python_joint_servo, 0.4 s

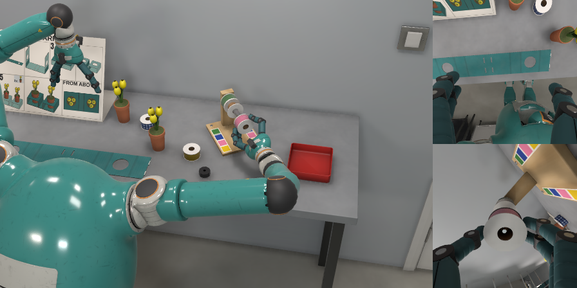R joints 124 110 -128 111 64 39 -110, 563 -338 125, 77 63 0, -45 55 -71, 50, tips 0 -34 145, 12 33 146, -12 32 146. L joints 139 69 -62 101 -55 115 -16, 408 163 289, 0 0 -100, 0 -100 0, 126, tips 0 75 145, 12 -74 147, -12 -74 147. Torso joints 378. Base. Camera -768 -719 1272, 70 25 -66, 32 -95 -2
right.servo_j([2.163, 1.921, -2.240, 1.942, 1.109, 0.676, -1.926])
right.gripper.move(0.050)
right.move_thumb(0.000, -0.034, 0.145)
right.move_index(0.012, 0.033, 0.146)
right.move_middle(-0.012, 0.032, 0.146)
left.servo_j([2.433, 1.208, -1.090, 1.757, -0.966, 2.015, -0.280])
left.gripper.move(0.126)
left.move_thumb(0.000, 0.075, 0.145)
left.move_index(0.012, -0.074, 0.147)
left.move_middle(-0.012, -0.074, 0.147)
torso.move(0.378)
base.move(0.000, 0.000, 0.000)

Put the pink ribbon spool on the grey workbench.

right.servo_j([2.130, 1.998, -2.230, 1.953, 0.987, 0.692, -1.840])
right.gripper.move(0.035)
right.move_thumb(0.000, -0.021, 0.143)
right.move_index(0.012, 0.023, 0.144)
right.move_middle(-0.012, 0.022, 0.144)
left.servo_j([2.422, 1.210, -1.093, 1.765, -0.970, 2.006, -0.281])
torso.move(0.381)
